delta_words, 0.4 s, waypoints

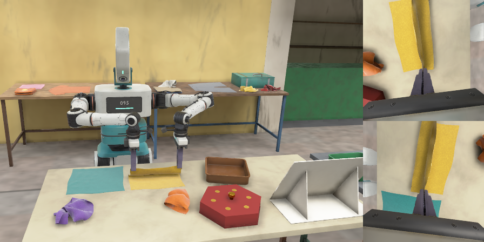R -217 732 1509, 0 100 0, 22 0 -98, 2. L 14 732 1558, 0 100 1, -21 -1 98, 2. Base. Camera 1606, 1 30 95, 100 -4 0

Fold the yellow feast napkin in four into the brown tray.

R right 5 down 32 near 27 tipaway 0 close 2 L right 4 down 32 near 26 tipaway 0 close 2
